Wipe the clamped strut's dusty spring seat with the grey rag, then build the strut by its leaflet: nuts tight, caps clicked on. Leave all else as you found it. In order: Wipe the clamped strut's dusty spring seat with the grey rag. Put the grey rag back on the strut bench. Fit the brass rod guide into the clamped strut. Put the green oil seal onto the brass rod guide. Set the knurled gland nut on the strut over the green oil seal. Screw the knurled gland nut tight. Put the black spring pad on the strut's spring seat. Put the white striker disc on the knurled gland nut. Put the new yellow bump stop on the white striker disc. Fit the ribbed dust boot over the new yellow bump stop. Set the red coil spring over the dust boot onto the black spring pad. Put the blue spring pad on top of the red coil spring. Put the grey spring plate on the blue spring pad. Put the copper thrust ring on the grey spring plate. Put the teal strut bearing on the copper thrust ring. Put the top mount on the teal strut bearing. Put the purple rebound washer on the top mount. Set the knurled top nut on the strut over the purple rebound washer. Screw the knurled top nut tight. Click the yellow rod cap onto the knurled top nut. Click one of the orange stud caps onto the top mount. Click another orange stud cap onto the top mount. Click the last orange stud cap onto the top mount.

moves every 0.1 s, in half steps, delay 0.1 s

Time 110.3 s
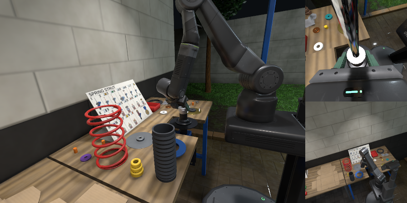C517 R541577452549571551573500431058e539449408

R506498497502568500500
R506498497502568500500
R505498495502568500500
R505498495502568500500
R505498493502570500500
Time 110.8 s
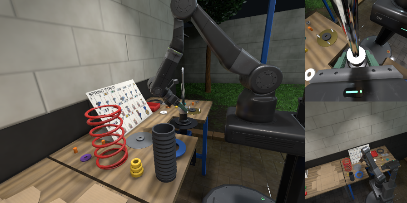C517 R541577452570570509512500401058e536455423

R505498493502570500500
R504498491500568500500
R504498491500568500500
R504498491500570500500
R502498489500570500500
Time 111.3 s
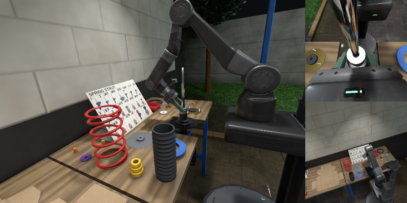C517 R541577451564571469457500410058e539456436

R502498489500568500500
R500498490498568498500
R500498490498568498500
R500498490498568500500
R498498490498568500500
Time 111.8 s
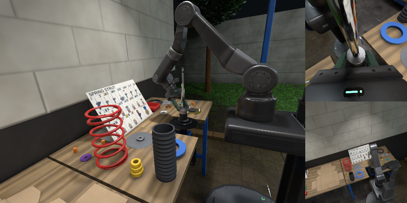C517 R541577450533571438411501454058e548454449

R498498490498568500500
R496498491496568501500
R496498491496568503500
R496498491498568502500
R494498491498568502500
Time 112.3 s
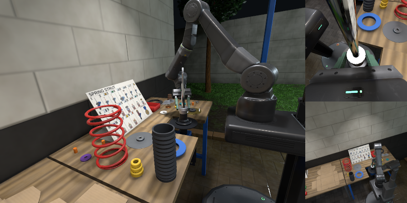C517 R540577450485571431402501522058e564448457

R494498491498568502500
R495498493498568502500
R493498493498568502500
R493498495498566502500
R493498495500566502500
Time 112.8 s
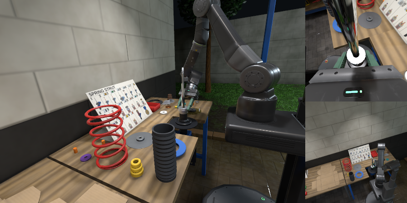C517 R539577451447571454435501576058e575443458

R493498495500568502500
R493498497500568502500
R493498497499564504500
R493498497499560504500
R493498497498548502500
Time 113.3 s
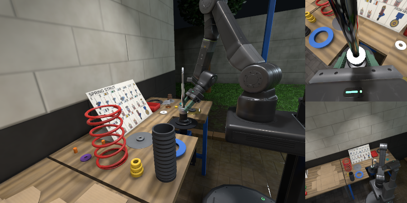C517 R539577452430571494492500600058e581442459

R495498497500534500517
R495498497498518500500
R495498495498506502500
hold
hold
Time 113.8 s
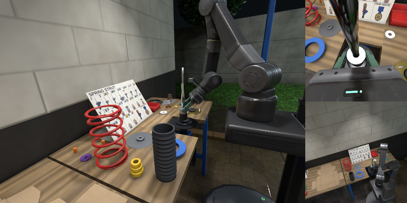C517 R539577452430571510514500599058e580443461

hold
R498498500
hold
hold
hold
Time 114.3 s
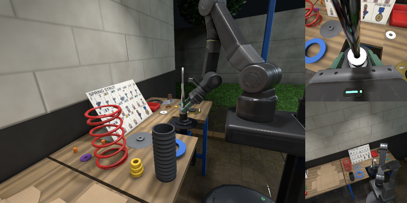C517 R538577451430571509514501599075e580443460

hold
hold
R499500496500480500500
R499500494500458500500
R501500496502440500500
R501500496502430500500
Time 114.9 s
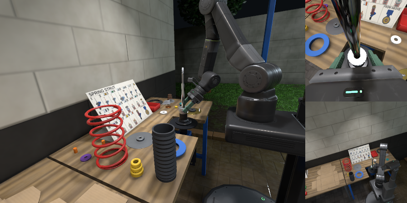C517 R538577451429570495493500600075e580442459

R501500496500424498500
R503500493500422498500
R505500493500420500500
R505500493500420500500
R505500495502420498500
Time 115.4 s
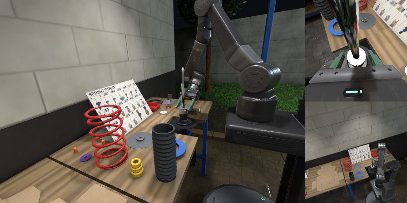C517 R539577450450570449428500570075e574444458

R505500495502420500500
R507500495500422500500
R508500497500422500500
R506500497500420500500
R506500497500420500500
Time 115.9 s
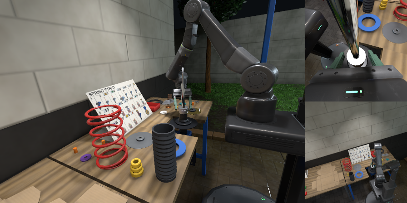C517 R540577450498571429400500502075e560450456

R506498499500422500500
R506498499500422500500
R506500501500422500500
R506500501500422500500
R505500503502422500500
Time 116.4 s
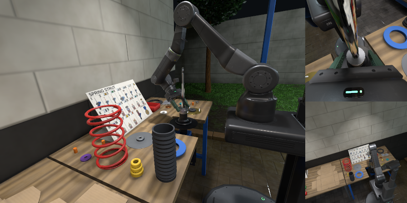C517 R541577450551570450431500428075e543456443

R505498503502420500500
R505498503500420500500
R503498504500422500500
R501500504500422500500
R501500504500422500500
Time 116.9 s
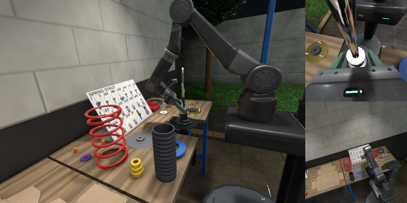C517 R542577451571570499499500400075e536455425

R501500504500422500500
R501500504500420502500
R501498504500420502500
R499498504500422500500
R497500505500422500500
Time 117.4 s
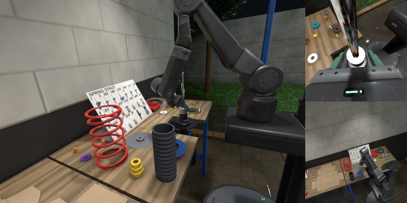C517 R541577452553570548567500426075e538450409

R497500505500422502500
R499498504500424502500
R498498502500428500500
R498500502500434500500
R496500501500442502500
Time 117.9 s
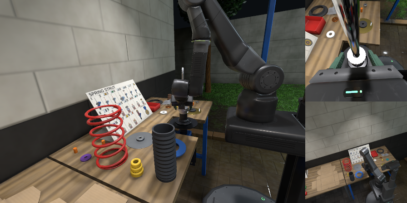C517 R540577453514570570598499480075e542447407

R496498501498454502500
R498498500498466500460
R498500502500482500460
R498500502500494502460
R500498500500500502460
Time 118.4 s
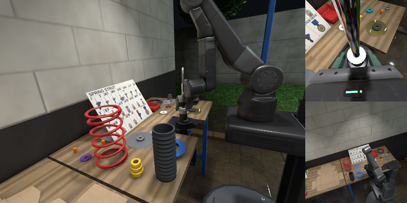C517 R540577453492571570599499512058e545446417

R498498500500500502490
R498498500500500502490
R498498500500500502490
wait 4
R498498502500518502500
R500498502500538502500
R500498502502552502500
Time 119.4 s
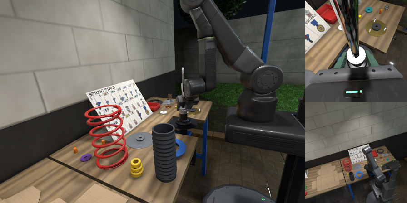C517 R540577453498571571600499503057e544446413

R500498502502558502500
R502498502502562502500
R502498500500566502500
R504498499500570502500
R504498499502570502500
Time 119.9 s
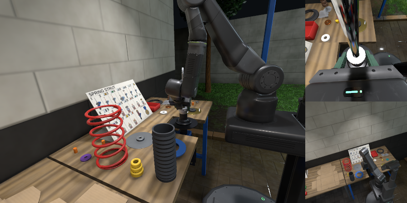C517 R541577453533571562588499453057e541448406

R506498499502568502500
R506498497502568502500
R506498497502570502500
R505498495502572502500
R505498495502570500500
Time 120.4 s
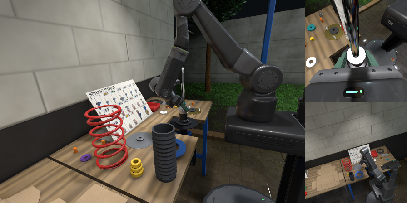C517 R541577452566571525536499407057e536453418

R505498493502570500500
R505498493502570500500
R505498493502572500500
R504498491500572500500
R502498491500570500500
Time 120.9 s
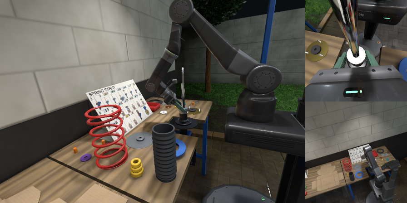C517 R541577451569571484478500402057e537456430

R502498491500570498500
R502498489500572498500
R500498490498572500500
R500498490498570500500
R500498490498570500500
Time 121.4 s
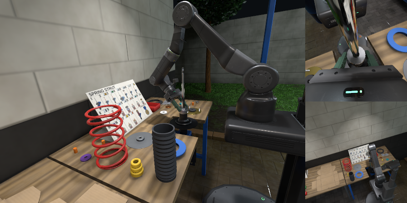C517 R541577450541571443419501442057e547455448

R498498490498570500500
R498498490498570500500
R496498491498570502500
R496498491498570502500
R496498491498570502500
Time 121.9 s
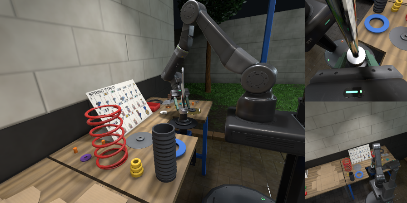C517 R540577450498571430400501503057e560450456

R495498493498570502500
R495498493498570502500
R495498493498572502500
R496498499500576500500
R498498500500576500500
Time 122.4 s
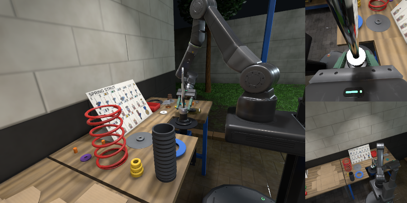C517 R539578450460571441417500556058e570446458

R500498502500570500500
R502498502500558500500
R502498500500544500500
R504498499498524500500
hold
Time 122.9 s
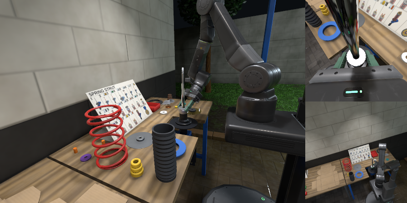C517 R538578451435571472460500592058e578442458

R506496497500504500500
hold
hold
R504496499500516500500
R504496499500528500500
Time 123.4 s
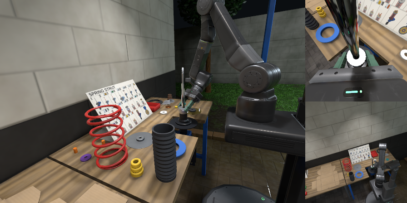C517 R538578451434570473462500592057e578442458

R506496499500522498500
hold
hold
R506496497500506500517
hold
hold
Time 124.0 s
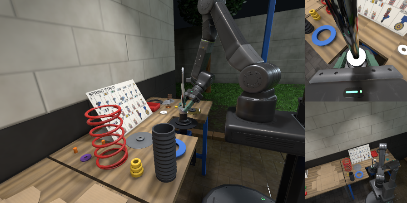C517 R538578451432571480472500596057e579442458

hold
hold
R500498500
hold
hold
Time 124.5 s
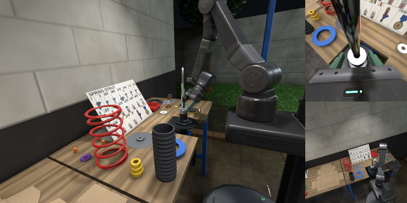C517 R538577451432571481474500596074e579441458

hold
hold
R526486507
R550474519
R552466541500504502500
R540464564500506500460
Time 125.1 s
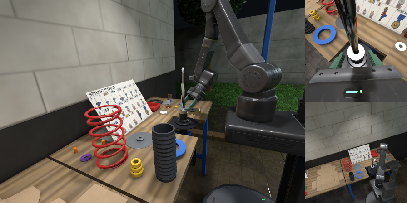C517 R544575453432571482474500597074e584439457

R516468589500508500460
R493476605500512500460
R472492615500514500500
R460506615500514500500
R450516613502514500473
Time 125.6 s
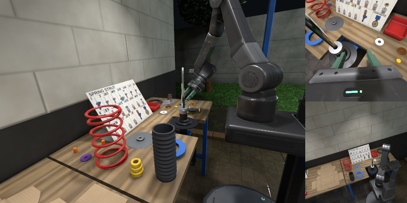C517 R545568481430570488484501599045e590439459

R445520608502514500500
R442522606502512500500
R442522606502512500500
R442522606502514500500
R440522607502514500500
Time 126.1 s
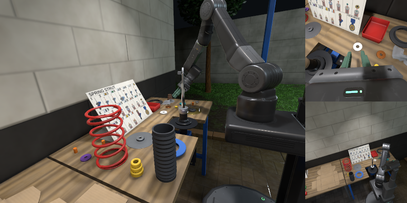C517 R530574511429571496495501600029e582450471

R440520605502512500500
R442518604500512500500
R442518606500512502500
R442518604502512502500
R444516596502512502500
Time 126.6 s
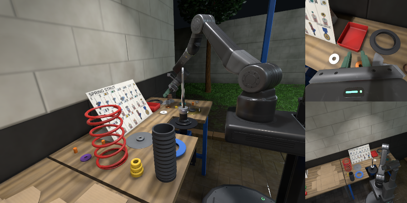C517 R516579538430571503505501600029e575463481

R450512584502510500500
R463508566502508500500
R475506543502506502500
R487502519
hold
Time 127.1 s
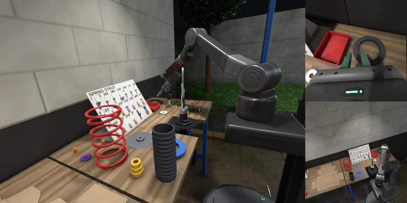C517 R504583559430571509513500599029e568477488

hold
hold
hold
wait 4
R480520500
R458544504
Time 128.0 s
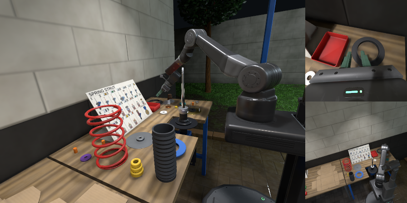C517 R504583559430570510514500599029e568477488

R450560505
R458558506
R476550500
R492538499
R500520498
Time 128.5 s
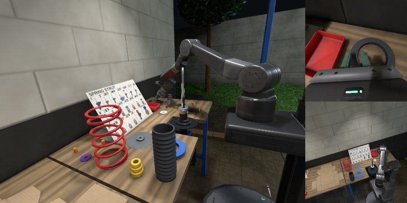C517 R493599561430571509514500599029e560493492

hold
hold
R500500498500500498472
hold
hold
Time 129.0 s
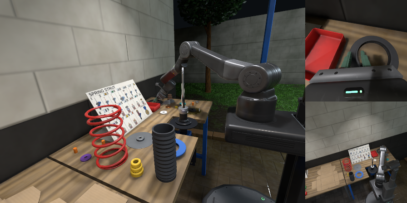C517 R493600561430571509514500599029e560493492

hold
hold
hold
hold
hold
R504470497
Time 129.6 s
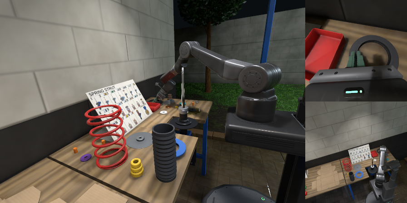C517 R493600561430571509514501599006e560493492

R509436496500498500500
R524404498502492500500
R536394497502488500500
R543394492500486500500
R547402477500484500500
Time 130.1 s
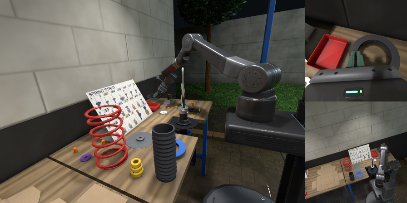C517 R497583561430571506509500600006e565481489

R549406456500484500500
R549408434500482500500
R548412420500480500500
R549416412500482500500
R548420408500482500500
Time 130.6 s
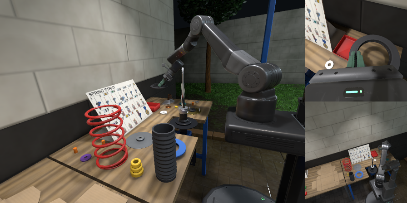C517 R512556546430571494492500600006e577455475

R545422404500482500500
R545426402500482500500
R545426400498482500500
R542428399498482500500
R542430399500482500500
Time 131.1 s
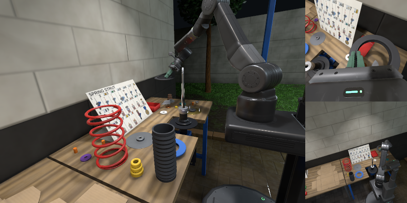C517 R524535520431571483476500597006e588437455

R542430399500482500500
R544430396500480500500
R544432396500480500500
R542434395500480500500
R541436393500480500500
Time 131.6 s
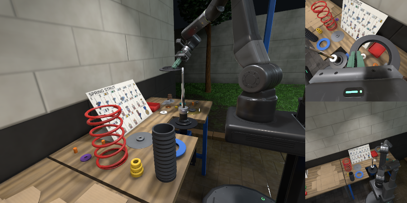C517 R535519496435571473462500592006e597427436

R541440391500478500500
R539448389500476500500
R536458388498474500500
R529474391498470500500
R522492396500468500500
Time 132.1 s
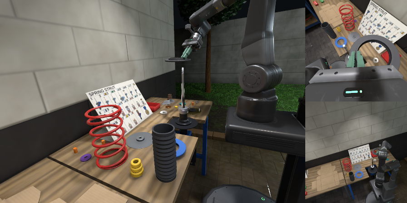C517 R545504467442571461444500583006e608421411

R513512406500468500500
R507524415498468500500
R503528438498474500500
R503524463500484500500
R501514482
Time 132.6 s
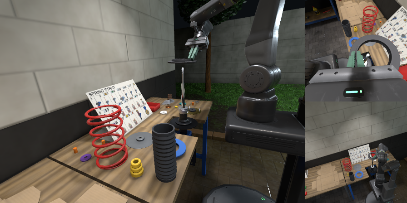C517 R549508444455571446423500564006e613421402

R501504494500498500500
hold
R500498500
hold
hold
hold
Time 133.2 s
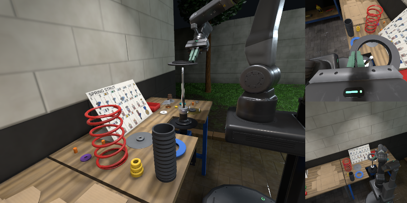C517 R549509441457571444421500561006e613421402

hold
hold
R498500502
hold
R500500500
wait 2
R502528500500500502500
R502560502
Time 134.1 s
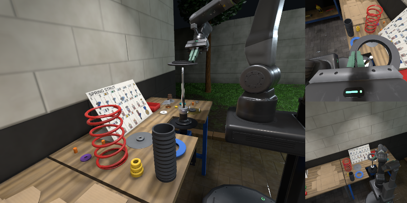C517 R549510442457571444421500561006e613421403

R500584502
R500598502
R500604500
R500604500
R500604500
